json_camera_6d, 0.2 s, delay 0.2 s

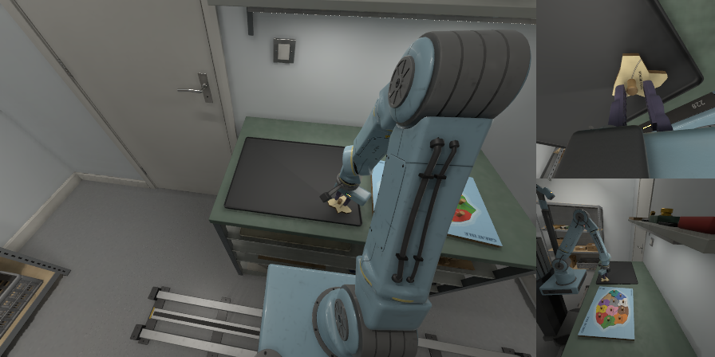R 248 68 705, 0 61 79, 73 54 -42, 22. Base. Camera 637, 0 -61 -79
{"arm": {"position": [0.248, 0.068, 0.705], "rotation": [0.686, -0.576, 0.444, 0.727, 0.543, -0.419], "gripper": 0.022}, "base": [0.000, 0.000, 0.000]}

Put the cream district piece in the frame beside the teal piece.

{"arm": {"position": [0.249, 0.074, 0.712], "rotation": [0.686, -0.577, 0.444, 0.728, 0.543, -0.419], "gripper": 0.022}, "base": [0.000, 0.000, 0.000]}
